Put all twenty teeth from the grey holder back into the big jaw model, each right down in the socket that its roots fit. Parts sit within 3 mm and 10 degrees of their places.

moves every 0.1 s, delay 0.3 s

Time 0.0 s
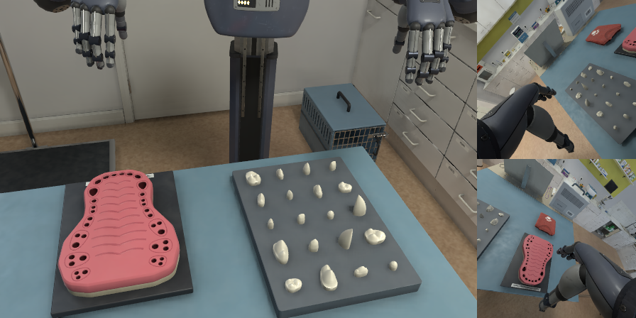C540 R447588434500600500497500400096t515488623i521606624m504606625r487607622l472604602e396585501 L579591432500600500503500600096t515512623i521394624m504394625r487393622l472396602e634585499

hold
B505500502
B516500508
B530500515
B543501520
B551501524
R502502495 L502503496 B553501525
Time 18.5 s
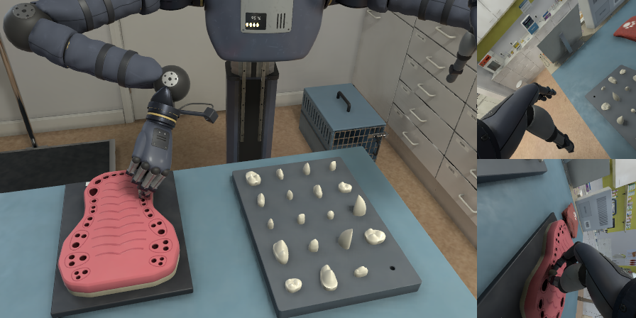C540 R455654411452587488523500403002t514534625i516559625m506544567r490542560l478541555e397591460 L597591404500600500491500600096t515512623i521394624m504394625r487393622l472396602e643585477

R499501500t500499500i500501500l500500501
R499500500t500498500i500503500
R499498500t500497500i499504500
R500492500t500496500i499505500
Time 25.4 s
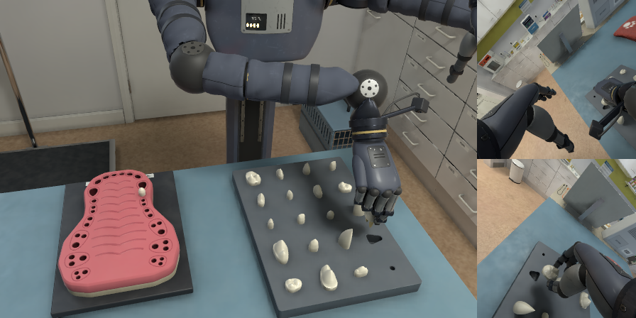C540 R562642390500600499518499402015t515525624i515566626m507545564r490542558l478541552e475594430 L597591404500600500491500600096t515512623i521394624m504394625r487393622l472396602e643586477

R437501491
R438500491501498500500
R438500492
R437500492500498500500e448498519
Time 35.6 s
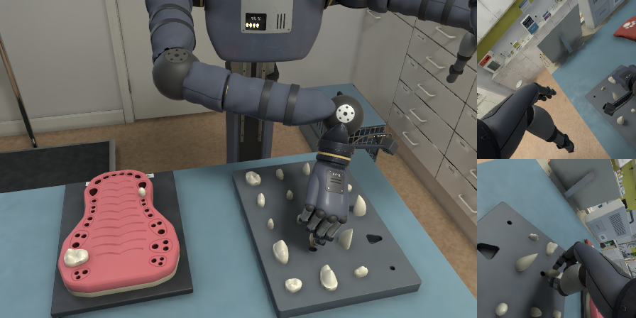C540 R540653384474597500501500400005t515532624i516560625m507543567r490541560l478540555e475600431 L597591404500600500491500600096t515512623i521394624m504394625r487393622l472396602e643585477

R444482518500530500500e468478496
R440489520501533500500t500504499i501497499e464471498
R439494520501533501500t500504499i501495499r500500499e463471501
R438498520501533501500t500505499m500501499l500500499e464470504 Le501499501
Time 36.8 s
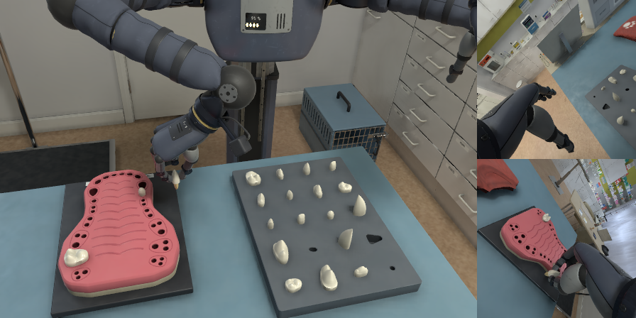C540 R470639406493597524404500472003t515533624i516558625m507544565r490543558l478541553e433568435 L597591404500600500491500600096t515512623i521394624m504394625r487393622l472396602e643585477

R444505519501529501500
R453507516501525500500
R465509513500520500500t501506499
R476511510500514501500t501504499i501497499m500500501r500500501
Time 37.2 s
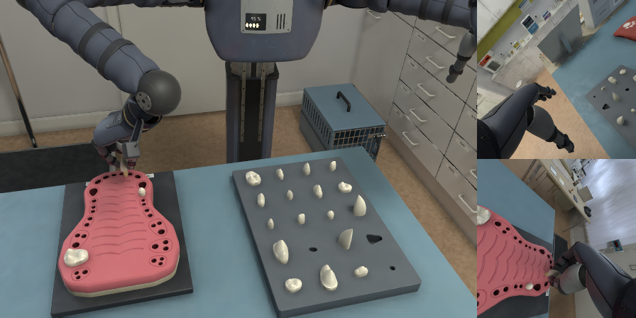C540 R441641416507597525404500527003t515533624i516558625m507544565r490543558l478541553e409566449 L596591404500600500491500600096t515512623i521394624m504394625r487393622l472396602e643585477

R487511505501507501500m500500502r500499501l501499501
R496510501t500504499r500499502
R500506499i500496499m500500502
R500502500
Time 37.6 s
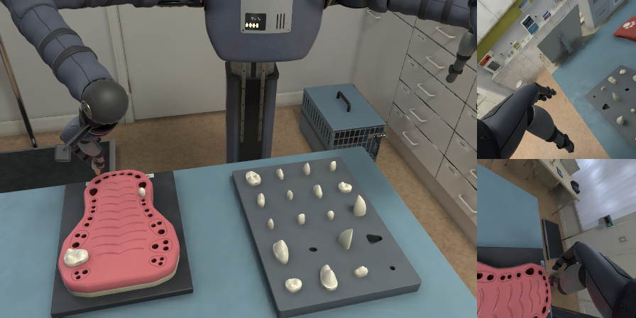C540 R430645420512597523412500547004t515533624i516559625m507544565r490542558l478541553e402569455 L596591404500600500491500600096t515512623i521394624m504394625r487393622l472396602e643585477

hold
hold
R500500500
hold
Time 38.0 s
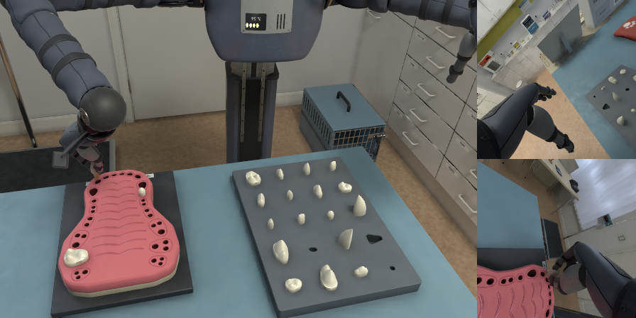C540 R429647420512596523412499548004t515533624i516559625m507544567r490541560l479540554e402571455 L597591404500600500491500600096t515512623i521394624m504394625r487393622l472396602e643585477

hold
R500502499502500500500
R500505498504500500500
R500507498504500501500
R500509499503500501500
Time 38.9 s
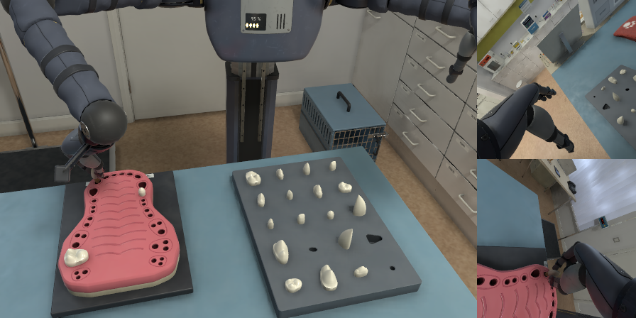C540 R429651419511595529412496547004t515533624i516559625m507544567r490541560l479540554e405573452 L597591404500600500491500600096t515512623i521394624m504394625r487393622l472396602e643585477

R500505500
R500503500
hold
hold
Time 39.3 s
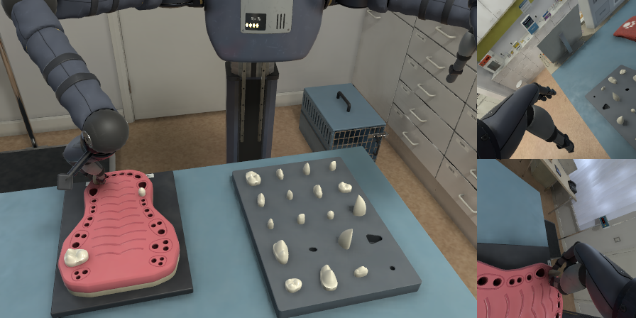C540 R429654419511595529412496548003t514534624i516559625m507544567r490541560l479540554e405574451 L596591404500600500491500600096t515512623i521394624m504394625r487393622l472396602e643585477

Rt502504499i501494498l500500501
Rt502505499i501493498m500500499
Rt502504499i501495498r500500499l500501500
Rt500501500i500498500m499500500r500500499l500500499
R500501500t500499500i500501500m500500501r500499500e502498498
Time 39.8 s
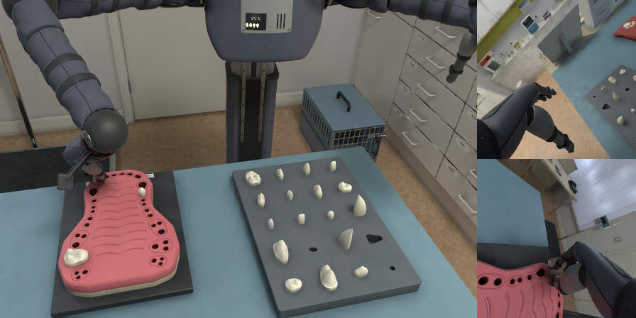C540 R429654419511595529412496548003t514534624i516559625m507544567r490541560l479540554e405575451 L597591404500600500491500600096t515512623i521394624m504394625r487393622l472396602e643585477

Rt500497500i500502500r500500501e501497499 Le500502498
R500499501t500496500i500503500
R500494501t500495500i499504500
R500490500t500488500i499512500m500500502r500500502l501499502
R500486500t501491501m500499504l501498503
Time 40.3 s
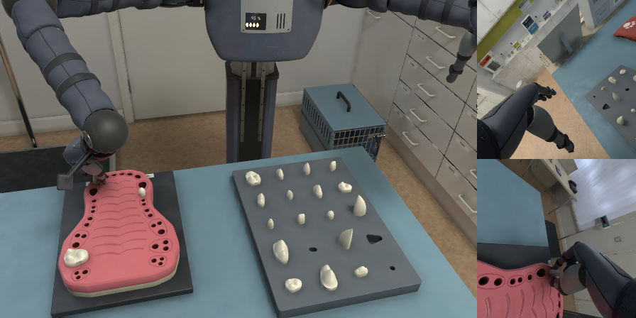C540 R429654419511595529412496548005t514533624i516561625m507544568r490541560l478540554e405574451 L596591404500600500491500600096t515512623i521394624m504394625r487393622l472396602e643585477

R502483499i500507500r499500503
R511484494497495501500t501498500m499499503l500500502
R522486488494490502500m499500503r500500502l500500502
R536489481491485504500r500500502
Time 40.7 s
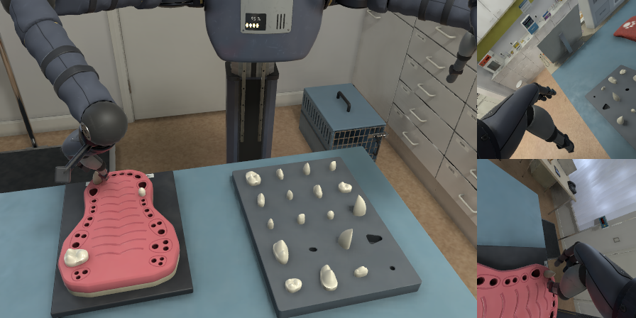C540 R429649419511595529412496548022t514522624i515572625m507544571r490541562l479539556e405572452 L597591404500600500491500600096t515512623i521394624m504394625r487393622l472396602e643585477

R547493475488481504500l500500502e532488476
R553497472486480503500r500499501e537489475
R553498471486480502500r500499501e538493477
R552499471488482501500e538497479
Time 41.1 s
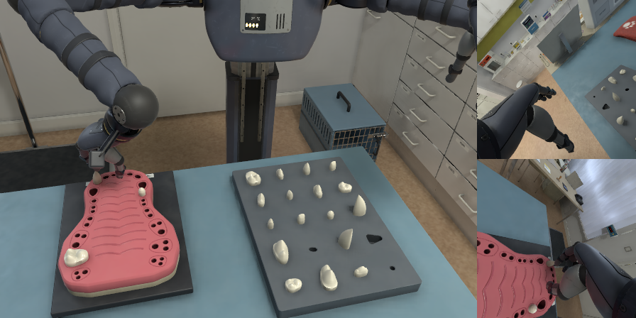C540 R444644411502599517404497528023t515521624i515573626m506543574r490541565l479538559e414567445 L596591404500600500491500600096t515512623i521394624m504394625r487393622l472396602e643585477

R552500471489483500500e539498481
R552501471489484499500e538500484
R552500470490486498500e539502486
R552500470491487498500e540503488
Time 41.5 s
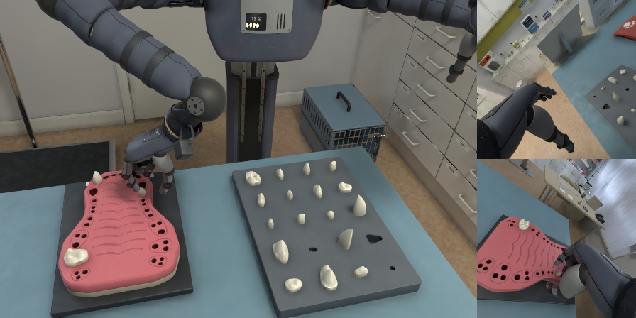C540 R465643399498600500400498503023t515521624i515573626m506543574r490540566l479539559e427565438 L597591404500600500491500600096t515512623i521394624m504394625r487393622l472396602e643585477

R551500470492488498500e540505490
R551500470493490498500e542508492
R551501470493492498500e544510494
R551502470494493498500e546514496
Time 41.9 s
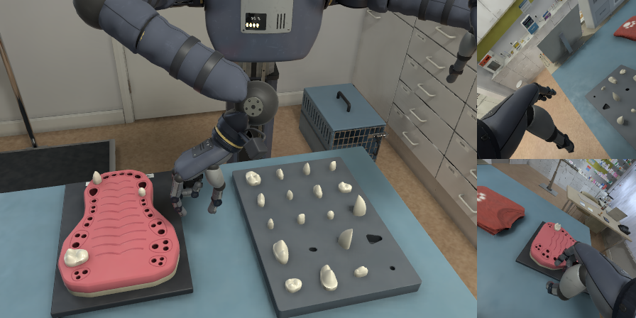C540 R491644384502599485402499480023t515521624i515573626m506543574r490540566l479539559e450567431 L597591404500600500491500600096t515512623i521394624m504394625r487393622l472396602e643585477

R549504470496494498500e548517499
R543506473497496498500e544521502
R537507477497497499500e537531504
R527510483e531530505
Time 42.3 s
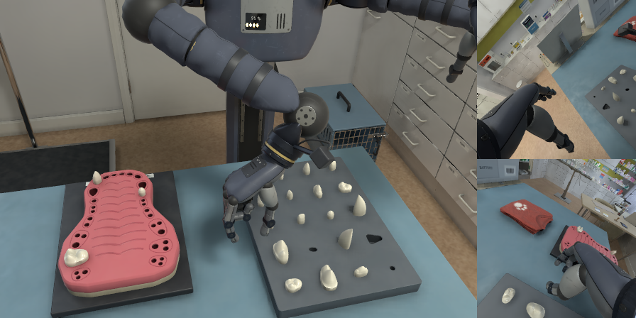C540 R515645371507597478405499469023t515521624i515573626m506543574r490540566l479539559e471573429 L597591404500600500491500600096t515512623i521394624m504394625r487393622l472396602e643585477

R518512488
R509510493e515518505
R502509498e502514502
R499506499
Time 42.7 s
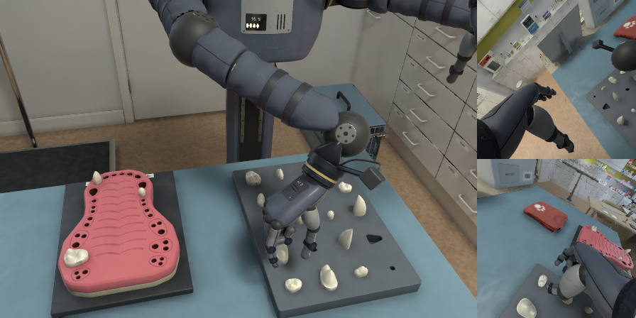C540 R527648364508597476406499466023t515521624i515573626m506543574r490540566l479539559e484582431 L597591404500600500491500600096t515512623i521394624m504394625r487393622l472396602e643586477

hold
hold
hold
R499503500
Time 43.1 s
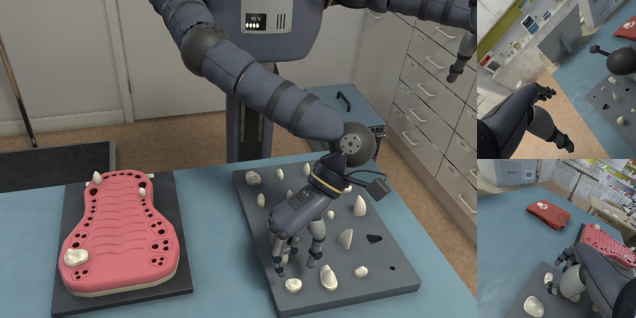C540 R529651363508597476406499467023t515521624i515573626m506543574r490540566l479539559e488588433 L596591404500600500491500600096t515512623i521394624m504394625r487393622l472396602e643585477

R499508499500500499500
R499514499e501514501
R500518500e501520503
R500517500499501500500e502517504
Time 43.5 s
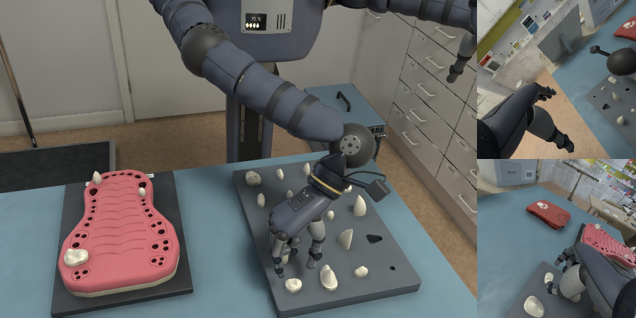C540 R529653363508597476406500467023t515521624i515573626m506543574r490540566l479539559e488589433 L597591404500600500491500600096t515512623i521394624m504394625r487393622l472396602e643585477

R500514500e501512504
R500510500e501509503
R500507501e501507502
Re500505501
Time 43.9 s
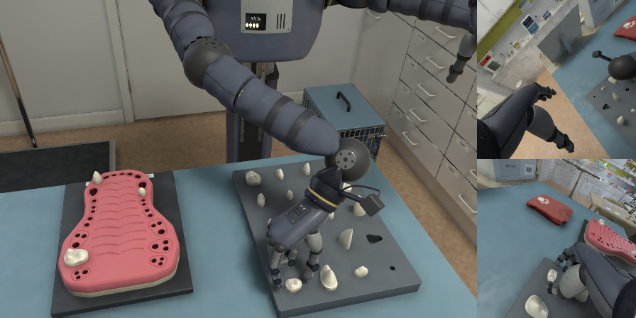C540 R529659362509596475406500467023t515521624i515573626m506543574r490540566l479539559e489595434 L597591404500600500491500600096t515512623i521394624m504394625r487393622l472396602e643585477

R500502500
hold
Ri500499500
hold
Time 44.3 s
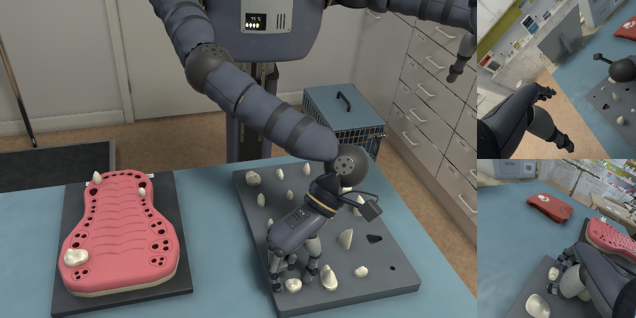C540 R529662363509596475405500467023t515521624i515573626m506543574r490540566l479539559e489599435 L597591404500600500491500600096t515512623i521394624m504394625r487393622l472396602e643585477

hold
R500500500501499500500t500504501i500494500
R500500501501498500500e496503499
Rt500505500i500494500e496504500
Rt500506500i500494500
Rt500506500i500494500
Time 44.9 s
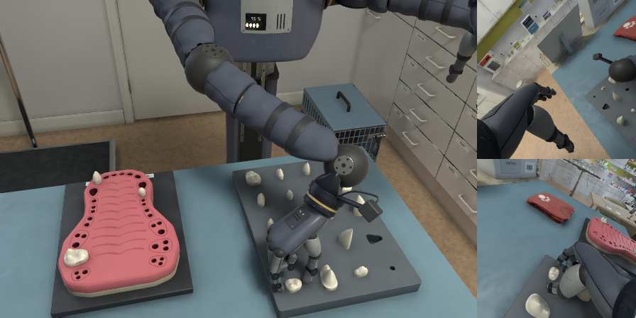C540 R529662363509597476406500466018t515523625i515569626m506543574r490540566l479539559e489599435 L597591404500600500491500600096t515512623i521394624m504394625r487393622l472396602e643585477

Rt500501499i500498499
Rt500505498i501494498m500500499r500500499
Rt500508498i501491498m500500497r500500497l501501498
Ri501492498
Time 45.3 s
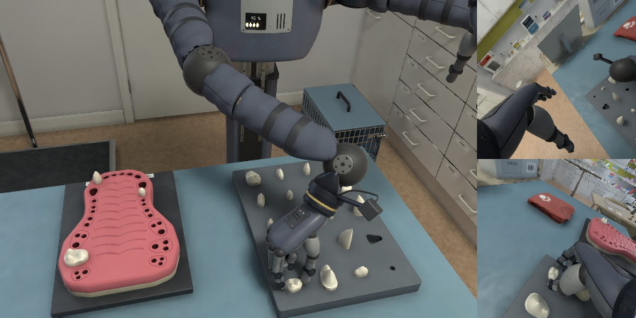C540 R529662363509597476406500466014t516526625i515566626m506543574r490540566l479539559e488600435 L597591404500600500491500600096t515512623i521394624m504394625r487393622l472396602e643585477

R500500500m500500497r500500497l501500497
R500499500m500500497r500500497l500500498
R500497500t500505499i500495499m500500497l500500498
R500493500i500496499m500500497r500501498l500501498
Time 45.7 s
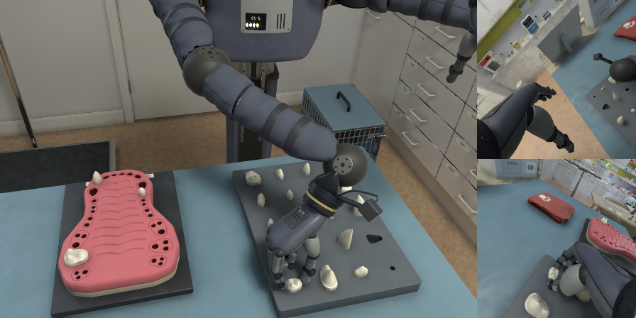C540 R529662363509597476406500466013t515526625i516565626m506544571r490540563l479539557e488600435 L597591404500600500491500600096t515512623i521394624m504394625r487393622l472396602e643585477

R500488500
R500484500
R498480500
R492475500500499500500
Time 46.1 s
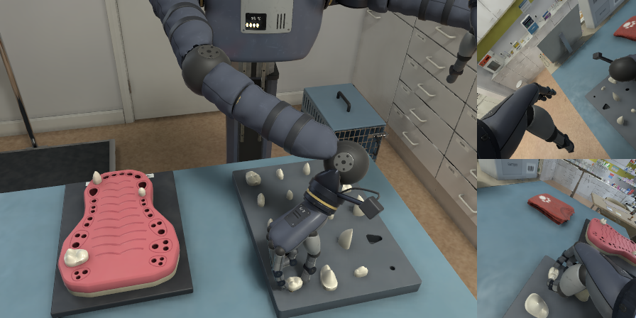C540 R529659363509597476406500466014t515526625i515566625m506544567r490541560l479540554e488598434 L597591404500600500491500600096t515512623i521394624m504394625r487393622l472396602e643585477

R483470500
R465471501500498500500
R448474501501497500500e439484491
R438482500501496500500e432484497
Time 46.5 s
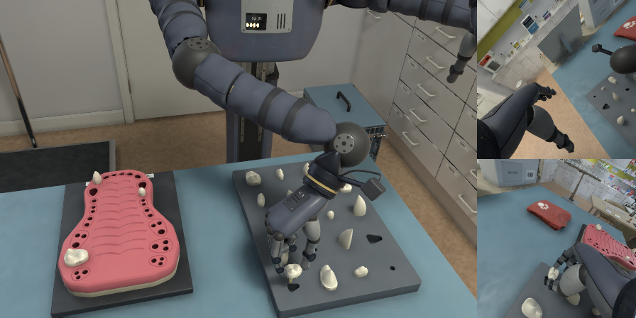C540 R527650363509597476406500465014t515526625i515566625m506544567r490541560l479540554e484595432 L597591404500600500491500600096t515512623i521394624m504394625r487393622l472396602e643585477

R435490500500496500500i500495499m500500501e432490504
R435496501500496500500t501506499i501494499e435496510
R435499501501496500500t500507498i501493498m500500499r500501499e440496514
R436501501501496500500t500508498i501492498m500501498l500501499
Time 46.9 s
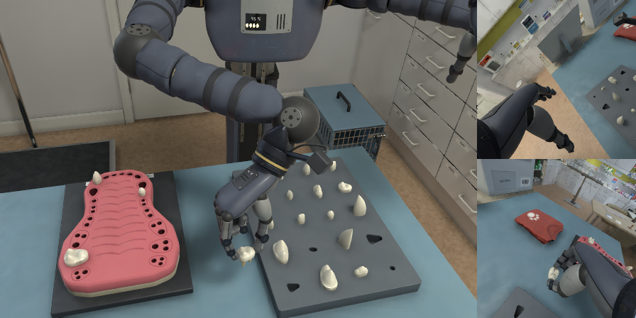C540 R500640362511596476409500460014t515526625i515566625m506544567r490541560l479540554e452587429 L596591404500600500491500600096t515512623i521394624m504394625r487393622l472396602e643585477

R436500501500496500500r500501498l500501498
R435500501500497500500m500501498
R436501501500497500500t501506499i501494499m500500499
R442501501500496500500t501505499i501495499m500500501r500500501l500500501
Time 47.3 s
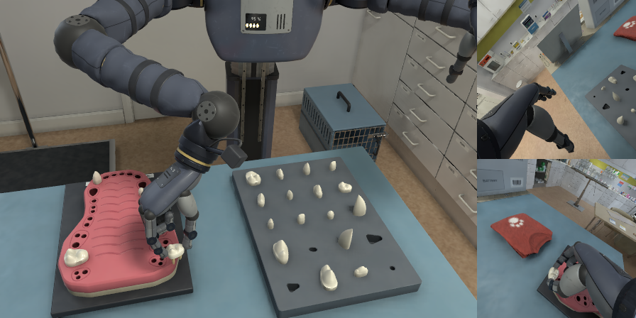C540 R471640362512597477411500454014t515526624i515565625m506544566r490542559l478541553e426586436 L597591404500600500491500600096t515512623i521394624m504394625r487393622l472396602e643585477

R450502501500497501500m500499502
R461503500500498501500r500499502l501499502
R471504500500498500500m500500502
R483506500
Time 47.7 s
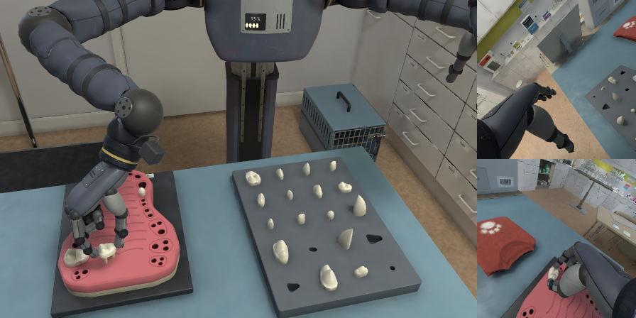C540 R448640362513597478414500450014t515526624i515566626m506544566r490542558l478541553e412587445 L596591404500600500491500600096t515512623i521394624m504394625r487393622l472396602e643585477

R494508500
R499506500
Re500498500
hold
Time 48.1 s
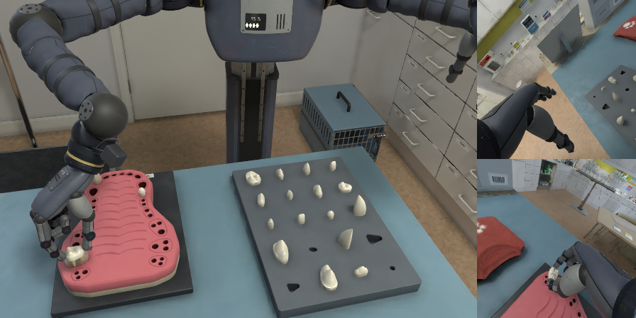C540 R437643362513597478415500448014t515526624i515566626m506544568r490541560l479540555e405588451 L596591404500600500491500600096t515512623i521394624m504394625r487393622l472396602e643585477

hold
hold
R501505500
R501509500
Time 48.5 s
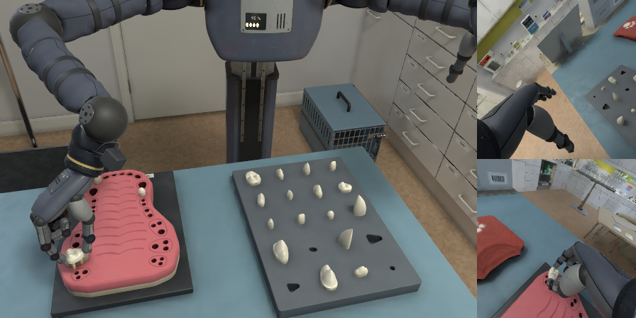C540 R437643362513597478415500448014t515526624i515566626m506544568r490541560l479540555e405588451 L597591404500600500491500600096t515512623i521394624m504394625r487393622l472396602e643585477

R500513500
R500515500
R500515500
R499513500
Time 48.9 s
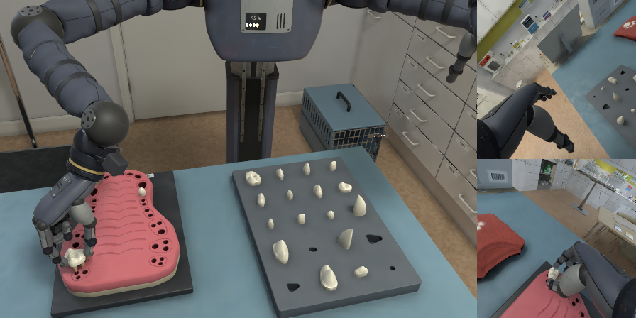C540 R437647362513597478415500448014t515526624i515566626m506544568r490541560l479540555e405589451 L597591404500600500491500600096t515512623i521394624m504394625r487393622l472396602e643585477

R500511501
R500509501
R500505500
R500503500
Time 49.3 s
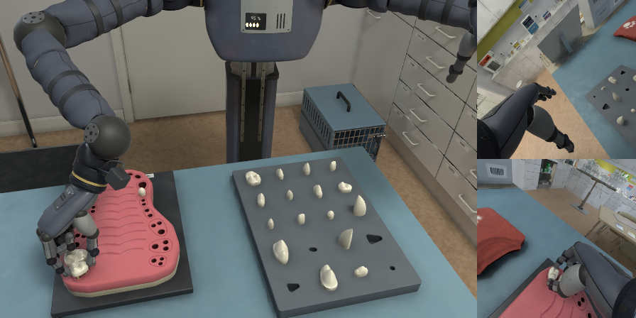C540 R437653362513597478415500448014t515526624i515566626m506544568r490541560l479540555e406591451 L597591404500600500491500600096t515512623i521394624m504394625r487393622l472396602e643585477

hold
hold
hold
R500501500t500503500i500497500
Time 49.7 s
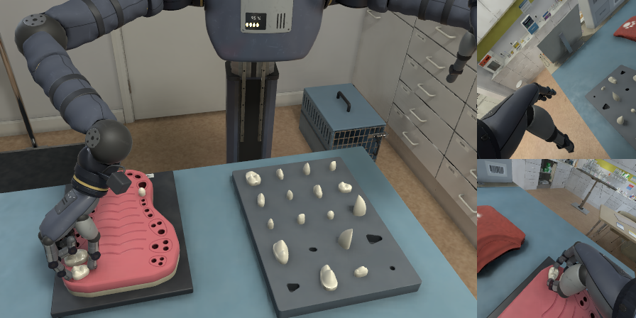C540 R437654362513597478415500448014t515527624i515566626m506544568r490541560l479540555e406593451 L597591404500600500491500600096t515512623i521394624m504394625r487393622l472396602e643585477

Rt501500500i500500501
R500500500t500498500i500501500
R500498500t500497500i500503500
R500493500t500496500i500504499e499494500
R501486501t500495500i500507500m500500502r500500502l500500501e497491502
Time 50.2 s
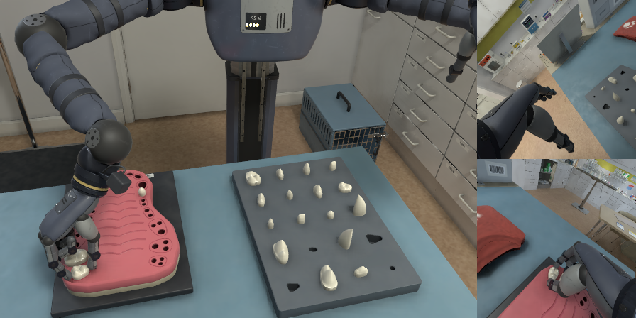C540 R437654362513597478415500448014t515526625i515566626m506544568r490541560l479540555e406593451 L597591404500600500491500600096t515512623i521394624m504394625r487393622l472396602e643585477

R509480504499497500500i500505500m500499503r500499503l500499502e496492503
R520479507499494499500m500499504l500499504e497492502
R536482512499489499500m500500504r500499503l500499503e499492500
R550486517498484499500
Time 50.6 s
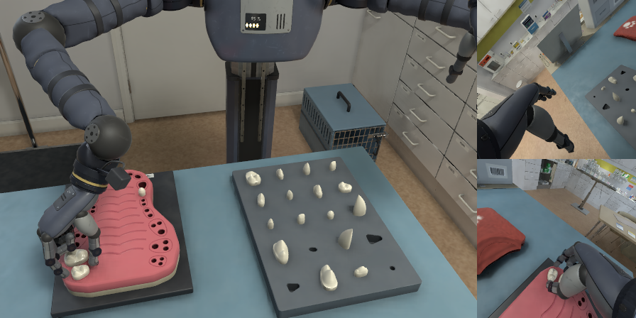C540 R438650362513597478415500447023t515521624i515573626m506544569r490541561l479540555e405590451 L596591404500600500491500600096t515512623i521394624m504394625r487393622l472396602e643585477

R558491519498481498500r500500502l500500501
R561495520499480498500m500500501
R561499521499481498500e511501490
R560500520498481497500e513502489
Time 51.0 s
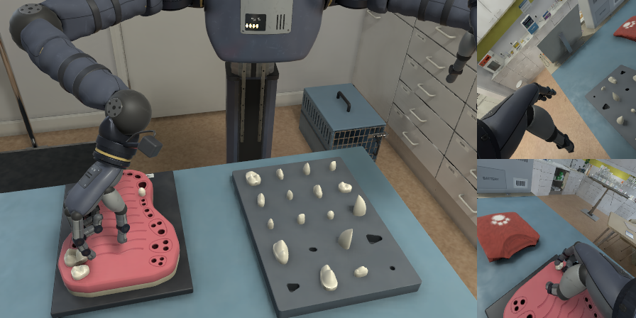C540 R452643368518596478424499435024t515520624i515574626m506544573r490540564l479539559e405588451 L596591404500600500491500600096t515512623i521394624m504394625r487393622l472396602e643586477

R560500520498480497500e515503488
R561500520499480497500e518503486
R561500520499481497500r500500501e520502485
R561500520499481497500
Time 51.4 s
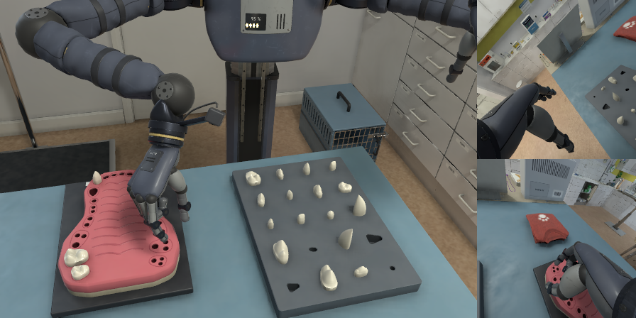C540 R483642378528594483450499413024t515520624i515574626m506544574r490540565l478539559e411589446 L597591404500600500491500600096t515512623i521394624m504394625r487393622l472396602e643585477

R561500520500480497500
R560500520500480497500e527504485
R560500520500481497500e530502485
R561500519500481497500e535503485
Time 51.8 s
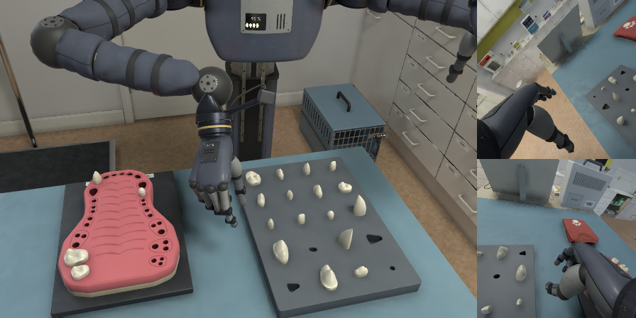C540 R507642387535593490474499403024t515520624i515574626m506544574r490540566l478539559e419590440 L597591404500600500491500600096t515512623i521394624m504394625r487393622l472396602e643585477

R561500519500481496500e536505487
R560501519500481496500e537505489
R554502518500483497500e537503491
R547502516500485498500
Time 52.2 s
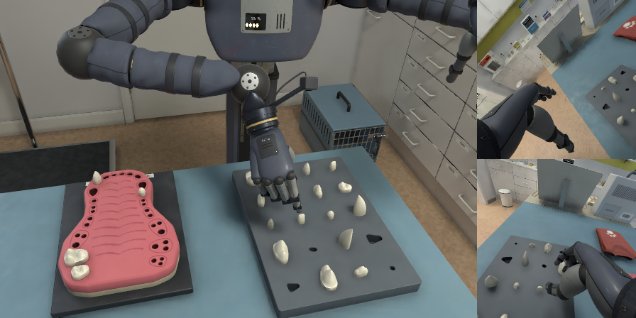C540 R534642397540592502504500400024t515520624i515574626m506544574r490540566l478539559e434592434 L596591404500600500491500600096t515512623i521394624m504394625r487393622l472396602e643585477

R537503512501488498500
R527504508501491498500
R516505504500495498500
R507506502500498499500
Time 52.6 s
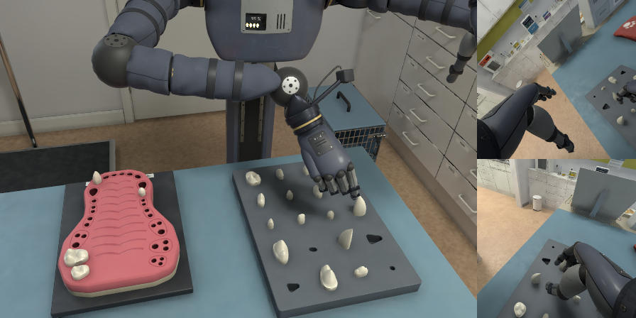C540 R561643406541590514533500406024t515520624i515574626m506544574r490540566l478539559e453594430 L597591404500600500491500600096t515512623i521394624m504394625r487393622l472396602e643585477

hold
hold
hold
hold
